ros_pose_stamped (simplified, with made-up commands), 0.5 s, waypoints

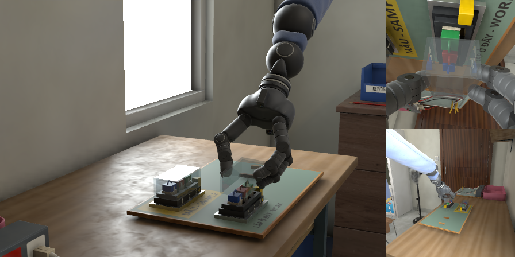R 683 239 93, 14 68 -72, -99 14 -7, 45, tips 0 -35 176, 15 33 178, -15 33 178. Camera 448 1284 406, 30 -93 -21, -95 -31 0
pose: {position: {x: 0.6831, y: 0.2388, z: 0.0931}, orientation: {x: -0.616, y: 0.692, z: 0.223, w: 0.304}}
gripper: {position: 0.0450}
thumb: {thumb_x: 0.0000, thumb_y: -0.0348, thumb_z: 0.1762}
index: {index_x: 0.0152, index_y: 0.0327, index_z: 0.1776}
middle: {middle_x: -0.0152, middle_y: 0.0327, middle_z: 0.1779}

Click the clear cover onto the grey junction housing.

pose: {position: {x: 0.6832, y: 0.2390, z: 0.0829}, orientation: {x: -0.615, y: 0.692, z: 0.224, w: 0.305}}
gripper: {position: 0.0306}
thumb: {thumb_x: 0.0000, thumb_y: -0.0223, thumb_z: 0.1731}
index: {index_x: 0.0152, index_y: 0.0229, index_z: 0.1755}
middle: {middle_x: -0.0152, middle_y: 0.0236, middle_z: 0.1755}
